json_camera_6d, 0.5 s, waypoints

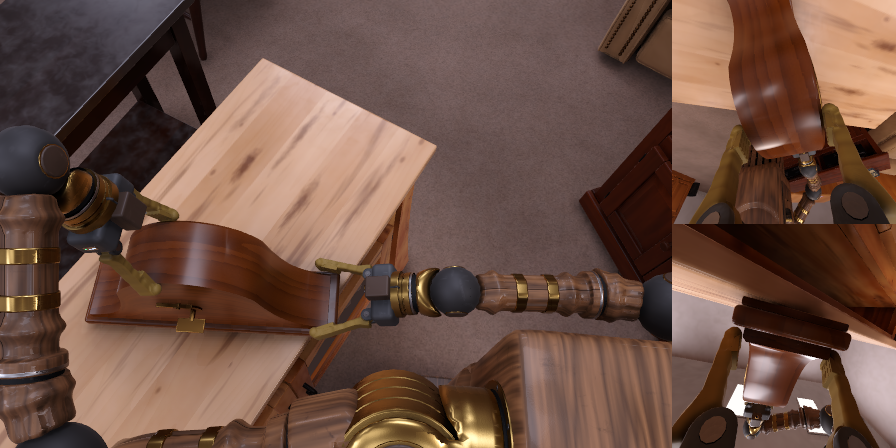R -23 118 831, -94 9 33, -6 90 -42, 97. L -234 34 682, 31 44 84, 8 -89 44, 89. Camera 1648, -2 -43 -90
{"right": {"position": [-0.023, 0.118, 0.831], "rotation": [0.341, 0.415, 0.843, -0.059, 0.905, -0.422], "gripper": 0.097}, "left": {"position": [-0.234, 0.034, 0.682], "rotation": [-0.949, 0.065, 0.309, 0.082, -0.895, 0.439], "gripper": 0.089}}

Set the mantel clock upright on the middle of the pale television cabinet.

{"right": {"position": [-0.007, 0.117, 0.827], "rotation": [0.342, 0.418, 0.842, -0.066, 0.904, -0.422], "gripper": 0.100}, "left": {"position": [-0.241, 0.035, 0.681], "rotation": [-0.948, 0.058, 0.312, 0.090, -0.893, 0.441], "gripper": 0.080}}
